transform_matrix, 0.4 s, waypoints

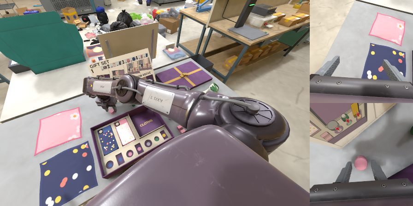R 636 -113 30, 0 0 -100, -71 -71 0, 48. L 411 403 237, 64 0 -77, 0 -100 0, 110. Base. Head -41 53. Camera 112 -47 698, 45 -40 -80, -66 -75 0
right matrix: 0.708 -0.706 0.001 0.636 -0.706 -0.708 0.001 -0.113 0.000 -0.002 -1.000 0.030; gripper: 0.048
left matrix: 0.767 0.002 0.642 0.411 0.002 -1.000 0.001 0.403 0.642 0.000 -0.767 0.237; gripper: 0.110
base: 0.000 0.000 0.000
head: -0.718 0.927

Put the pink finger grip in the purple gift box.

right matrix: 0.708 -0.706 0.001 0.636 -0.706 -0.708 0.009 -0.111 -0.005 -0.007 -1.000 0.015; gripper: 0.044
left matrix: 0.767 0.002 0.642 0.411 0.001 -1.000 0.003 0.403 0.642 -0.002 -0.767 0.237
